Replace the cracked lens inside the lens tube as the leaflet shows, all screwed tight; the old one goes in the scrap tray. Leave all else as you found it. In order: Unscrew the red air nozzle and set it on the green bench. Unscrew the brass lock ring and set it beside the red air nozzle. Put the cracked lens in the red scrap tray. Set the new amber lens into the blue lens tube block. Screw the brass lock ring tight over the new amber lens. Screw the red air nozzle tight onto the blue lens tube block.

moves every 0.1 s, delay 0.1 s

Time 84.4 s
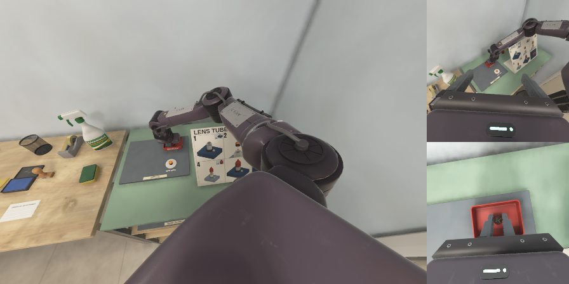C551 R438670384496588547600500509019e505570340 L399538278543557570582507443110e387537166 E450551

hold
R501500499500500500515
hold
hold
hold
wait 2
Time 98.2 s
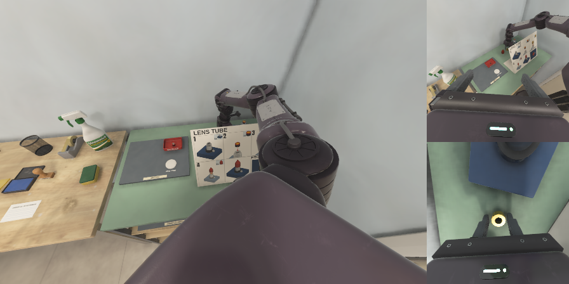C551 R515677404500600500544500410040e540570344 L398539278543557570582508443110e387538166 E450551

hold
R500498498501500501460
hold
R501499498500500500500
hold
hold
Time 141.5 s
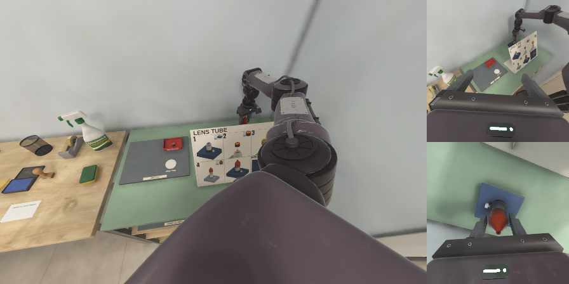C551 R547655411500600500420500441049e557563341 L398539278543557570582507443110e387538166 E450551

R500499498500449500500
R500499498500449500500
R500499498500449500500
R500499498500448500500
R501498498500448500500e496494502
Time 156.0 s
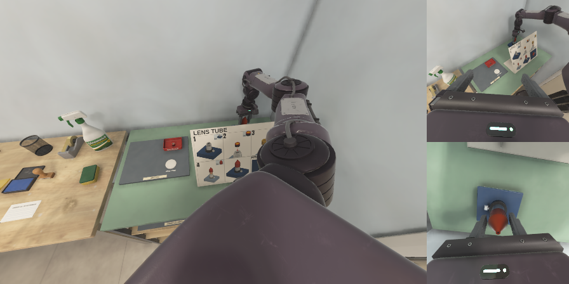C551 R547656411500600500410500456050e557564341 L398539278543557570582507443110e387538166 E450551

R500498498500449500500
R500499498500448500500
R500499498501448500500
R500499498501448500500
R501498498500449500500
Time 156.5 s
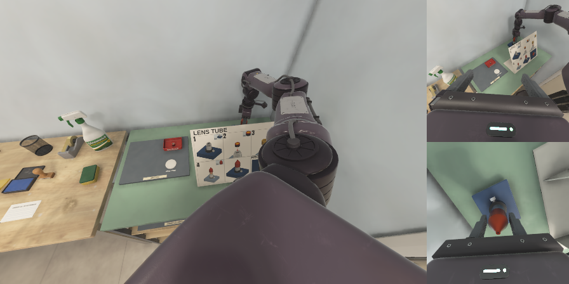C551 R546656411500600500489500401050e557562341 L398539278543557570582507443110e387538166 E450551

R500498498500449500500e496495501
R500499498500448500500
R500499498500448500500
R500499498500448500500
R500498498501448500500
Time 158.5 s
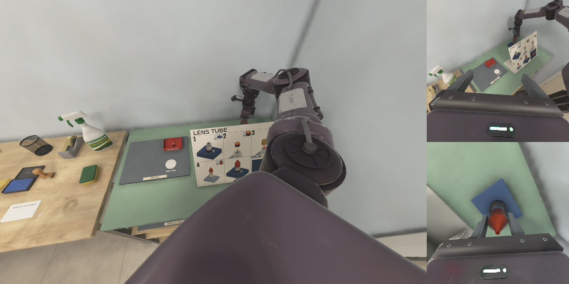C551 R546655411500600500536500593040e556556342 L398539278543557570582508443110e387538166 E450551

R500499498500502500490
R500499498500520500490
R500499498500541500490
R500499498501550500500
R501499498501551500500
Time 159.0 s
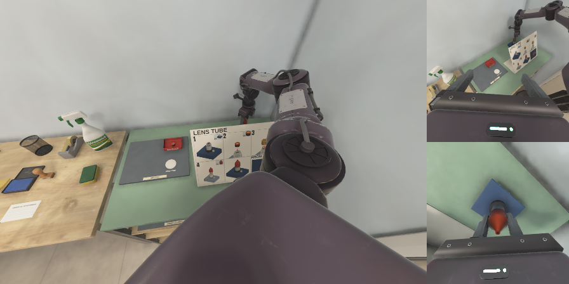C551 R546655411500600500571500571039e556557342 L398539278543557570582508443110e386538166 E450551

R501499498500551500500
R500499498500552500500
R500499498500552500500
R500499498500552500500
R500499498500552500500
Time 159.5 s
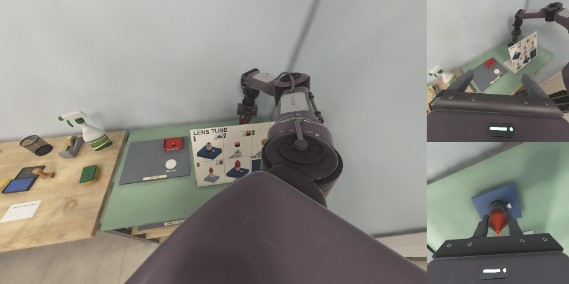C551 R547656411500600500598500479039e557559342 L398539278543557570582507443110e387538166 E450551

R500499498500552500500e495501503
R500499498500552500500
R500499498500552500500
R500499498500552500500
R500499498500552500500
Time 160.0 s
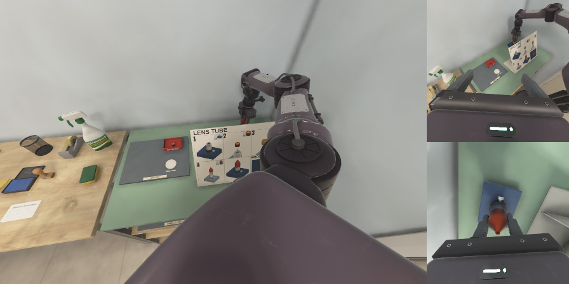C551 R547656411500600500535500406039e557560341 L398539278543557570582508443110e387538166 E450551

R500499498500551500500
R500499498500551500500
R500499498500552500500
R500499498500552500500
R500499498500552500500
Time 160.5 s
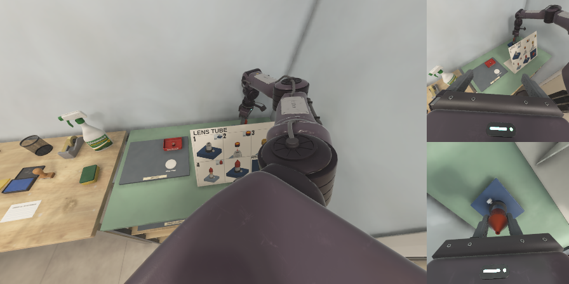C551 R546656411500600500440500420039e557563341 L398539278543557570582508443110e386538166 E450551

R500499498500552500500
R500499498500552500500
R500499498500552500500
R500499498500552500500
R500499498500550500500
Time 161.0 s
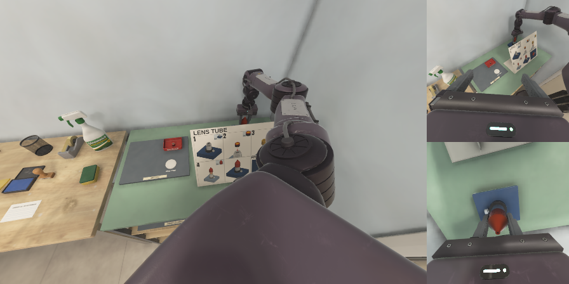C551 R546656411500600500400500507040e557565341 L398539278543557570582508443110e386538166 E450551

R500499498500533500500
hold
hold
R500499498500502500500
hold
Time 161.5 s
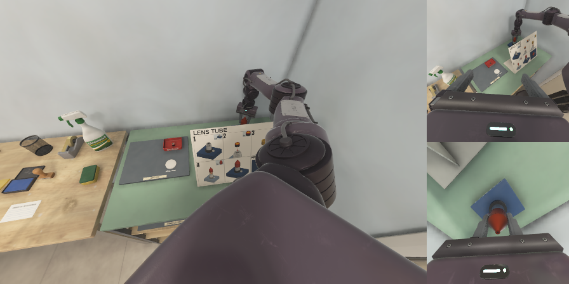C551 R546656411500600499410500543039e556566341 L398539278543557570582508443110e386538166 E450551

hold
hold
hold
R500499497
hold
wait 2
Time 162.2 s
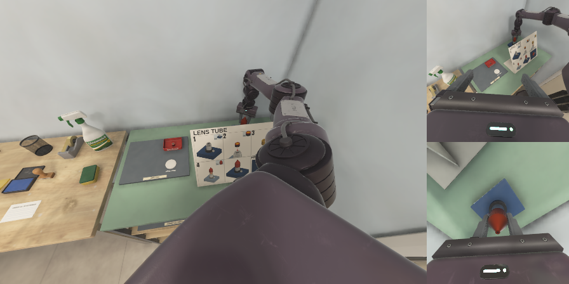C551 R546656411500600499410500544039e556566341 L398539278543557570582507443110e386538166 E450551

R500499497500501500525
hold
hold
hold
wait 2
R500493498
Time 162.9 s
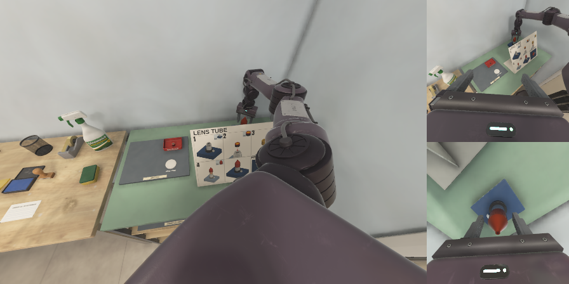C551 R546656411500600499410500544064e556566341 L398539278543557570582508443110e387538166 E450551

R500482498
R501473497501499500500
R500471497501495500500e509486498
R501471497501493500500
R499471498501492500500e504487500
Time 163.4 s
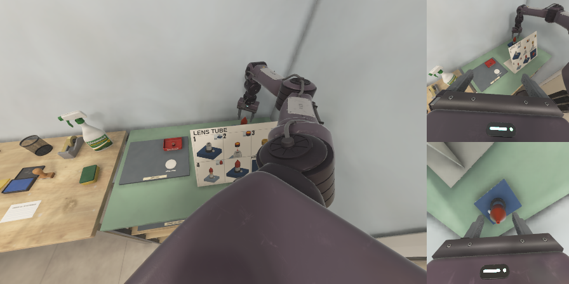C551 R547646410500600500409500541064e561561340 L398539278543557570582508443110e386538166 E450551

R500470496503491499500e514484494
R499467493508489498500
R500466489512488498500
R500467488514488497500
R499469488514488496500
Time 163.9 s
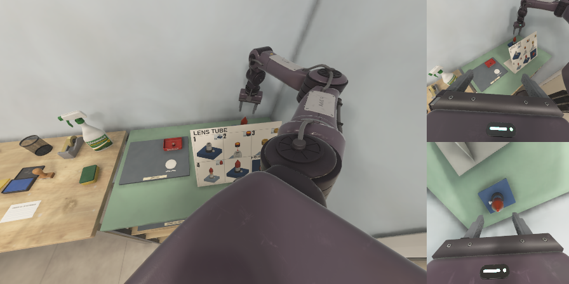C551 R546629408502599512403499523064e574552332 L398539278544557569582507443110e387538165 E450551

R497470490513489496500
R497470491513489496500
R498470491513490495500
R499474491511492495500
R500481492509493496500
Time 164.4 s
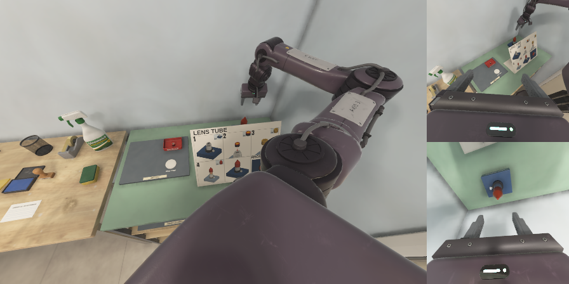C551 R545613403505592538400504502064e588546320 L398539278544557570582507443110e386538166 E450551

R500488495505496498500
R500495497
R500499499500500500500
hold
hold
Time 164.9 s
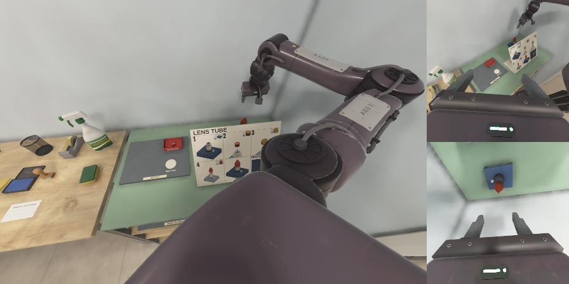C551 R545607402506589546400508496064e591545316 L398539278543557570582508443110e386538166 E450551

hold
hold
R501498498
hold
hold
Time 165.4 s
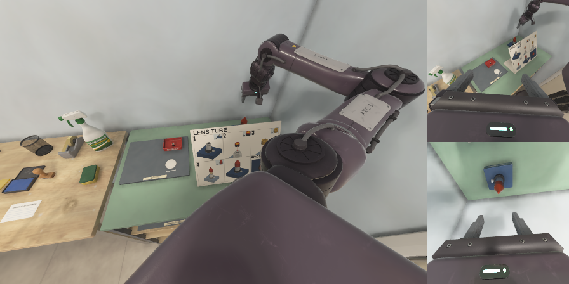C551 R545607402506589546400508496064e591545316 L398539278543557570582508443110e386538166 E450551

hold
hold
hold
hold
hold
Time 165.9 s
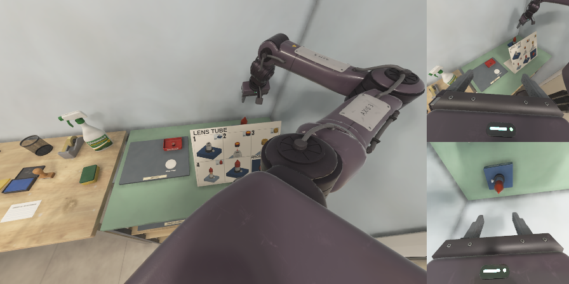C551 R545607402506589546400508496064e591545315 L398539278543557570582507443110e386538166 E450551

hold
hold
hold
hold
hold
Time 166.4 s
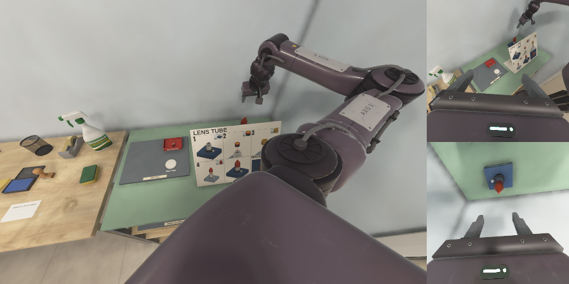C551 R545607402506589546400508496064e591545315 L398539278543557570582508443110e386538166 E450551

done
